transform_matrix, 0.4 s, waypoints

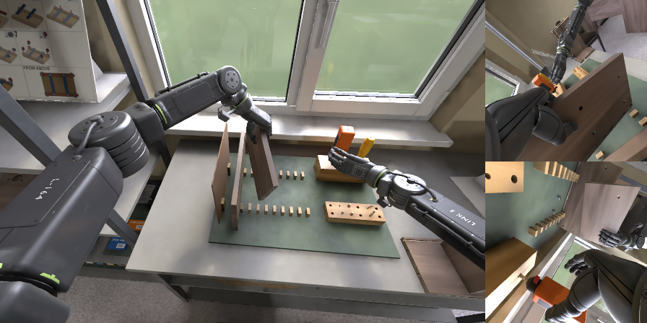R 623 -296 905, 96 -9 -28, 9 100 -1, 70, tips 13 -2 104, 18 80 106, 4 80 105, -10 81 102, -23 81 89. L 613 -11 972, 1 0 -100, 1 100 0, 7, tips 18 -30 103, 16 -52 106, 3 -48 105, -11 -53 103, -25 -52 93. Base. Head 4 47. Camera 135 4 1391, 68 5 -73, 7 -100 0
right matrix: -0.283 0.089 0.955 0.623 0.014 0.996 -0.089 -0.296 -0.959 -0.012 -0.283 0.905; gripper: 0.070; thumb: 0.013 -0.002 0.104; index: 0.018 0.080 0.106; middle: 0.004 0.080 0.105; ring: -0.010 0.081 0.102; little: -0.023 0.081 0.089
left matrix: -1.000 0.012 0.009 0.613 0.012 1.000 0.000 -0.011 -0.009 0.000 -1.000 0.972; gripper: 0.007; thumb: 0.018 -0.030 0.103; index: 0.016 -0.052 0.106; middle: 0.003 -0.048 0.105; ring: -0.011 -0.053 0.103; little: -0.025 -0.052 0.093
base: 0.000 0.000 0.000
head: 0.070 0.820

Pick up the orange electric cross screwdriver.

right matrix: -0.275 0.107 0.955 0.646 0.020 0.994 -0.105 -0.298 -0.961 -0.010 -0.276 0.905; thumb: 0.013 -0.003 0.104; ring: -0.010 0.082 0.102
left matrix: -1.000 0.012 0.006 0.612 0.012 1.000 0.000 -0.011 -0.006 0.000 -1.000 0.973; gripper: 0.000; thumb: 0.021 -0.072 0.070; index: 0.017 -0.023 0.090; middle: 0.004 -0.030 0.095
